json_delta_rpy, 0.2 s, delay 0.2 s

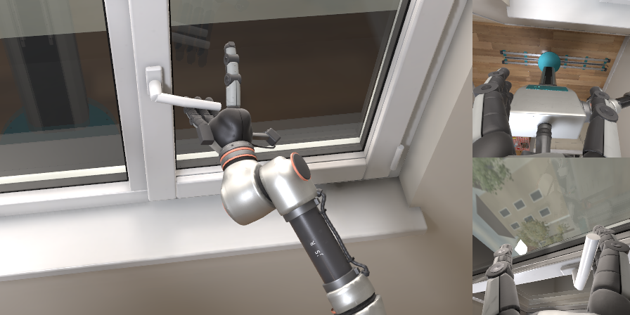R 635 -435 1434, 99 12 10, 6 35 -93, 126, tips 0 -76 145, 23 74 146, 0 74 147, -23 74 146. L 336 -8 1620, 0 0 -100, 0 -100 0, 126, tips 0 76 145, 23 -74 147, 0 -74 147, -23 -74 147. Camera -206 -311 2381, 57 -12 -81, -14 -99 4

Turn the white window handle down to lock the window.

{"right": {"position": {"x": 0.7, "y": -0.5, "z": 12.9}, "rotation": {"roll": -3.5, "pitch": -0.2, "yaw": 0.0}, "index": {"index_x": 0.0, "index_y": -1.7, "index_z": 0.9}, "middle": {"middle_x": 0.0, "middle_y": -1.2, "middle_z": -0.4}}, "left": {"position": {"x": 0.0, "y": -0.1, "z": 0.0}}}
